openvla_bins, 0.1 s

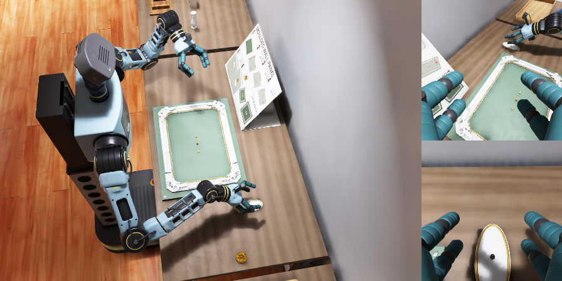R 166 231 1506, 80 20 56, 16 84 -52, 71, tips 19 -43 131, 19 44 131, -19 44 132, -19 -43 131. L -52 -292 1517, 53 84 11, -77 54 -34, 63, tips 19 40 131, 19 -39 131, -19 -39 131, -19 39 131. Base. Camera 1486, 1 -53 -85

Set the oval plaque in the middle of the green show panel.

128 130 131 128 128 128 161 128 128 128 128 128 128 128 128 128 128 128 128 128 128 128 128 128 128 143 128 128 128 128 128 128 128 128 128 128 128 128 128 128 128
